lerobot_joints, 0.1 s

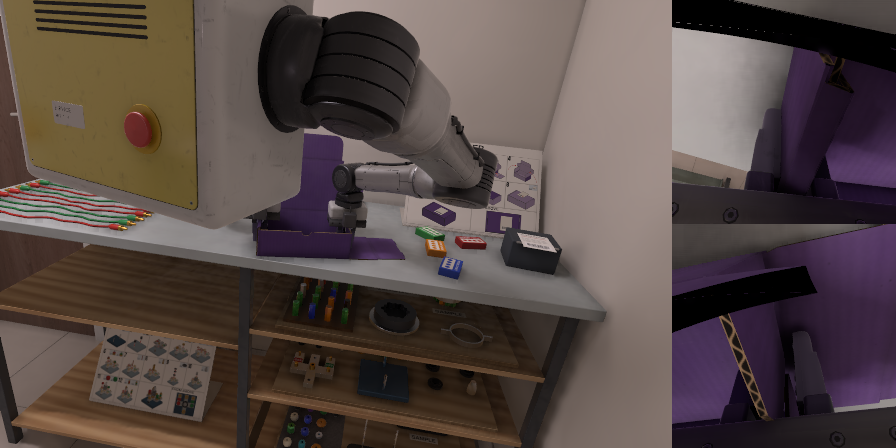R joints 66 19 -92 83 68 -77 34, 529 -49 17, 1 1 -100, 53 -85 0, 17. L joints 75 36 -110 113 67 -70 116, 409 134 27, 0 0 -100, 54 -84 0, 9. Torso joints 489. Base. Camera -369 -392 415, 87 36 -34, 41 -91 10
{"right_j1.pos": 66.3, "right_j2.pos": 19.3, "right_j3.pos": -92.1, "right_j4.pos": 83.0, "right_j5.pos": 68.1, "right_j6.pos": -77.2, "right_j7.pos": 34.4, "right_grip.pos": 18, "left_j1.pos": 75.4, "left_j2.pos": 35.6, "left_j3.pos": -110.0, "left_j4.pos": 113.1, "left_j5.pos": 66.8, "left_j6.pos": -69.7, "left_j7.pos": 116.2, "left_grip.pos": 9, "t1.pos": 489.1, "forward.pos": 0.0, "left.pos": 0.0, "turn_left.pos": 0.0}

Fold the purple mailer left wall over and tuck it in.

{"right_j1.pos": 65.9, "right_j2.pos": 19.3, "right_j3.pos": -92.5, "right_j4.pos": 82.7, "right_j5.pos": 68.1, "right_j6.pos": -77.4, "right_j7.pos": 34.3, "right_grip.pos": 25, "left_j1.pos": 74.5, "left_j2.pos": 35.0, "left_j3.pos": -110.1, "left_j4.pos": 112.1, "left_j5.pos": 66.1, "left_j6.pos": -69.2, "left_j7.pos": 116.2, "left_grip.pos": 9, "t1.pos": 488.1, "forward.pos": 0.0, "left.pos": 0.1, "turn_left.pos": 0.0}
